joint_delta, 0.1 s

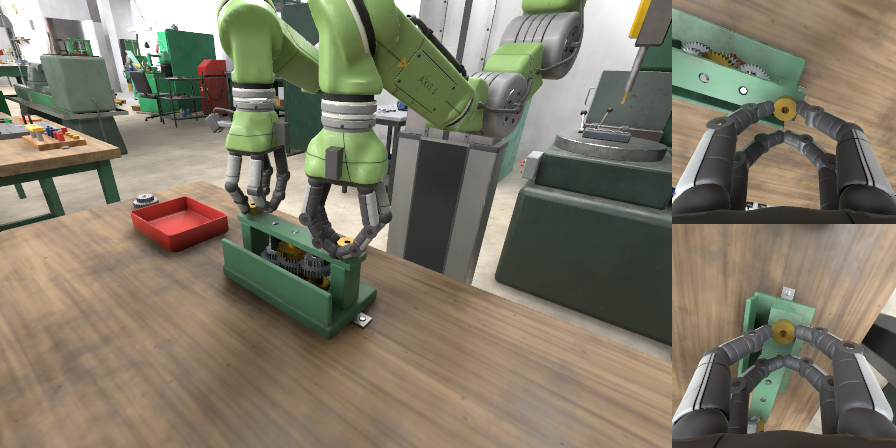R joints -15 -11 73 44 130 134 -50, 502 -88 965, 0 0 -100, -96 -27 0, 22, tips 19 -19 146, 18 19 146, -18 5 142, -18 -6 142. L joints -13 6 41 67 117 151 57, 525 95 965, 0 0 -100, -29 96 0, 21, tips 19 19 147, 18 -18 147, -18 -5 142, -18 6 142. Torso joints 796. Base. Camera 832 312 1176, -72 -54 -44, -61 79 3

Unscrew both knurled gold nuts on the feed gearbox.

R501467551468516477240485t500519492i501474488m500489493r500512493 L509515454547465542730485t499478491i501527487m500512494r500488494 B500500500
